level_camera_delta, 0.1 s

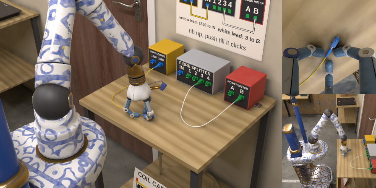R -30 868 1176, 9 99 -4, -44 0 -90, 22, tips 0 -19 132, 17 10 133, -17 10 131. Base. Camera 868, -2 55 84, 100 4 0

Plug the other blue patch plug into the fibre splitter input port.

R500501500500500500492t500504500i495498500m503498501 B500500500
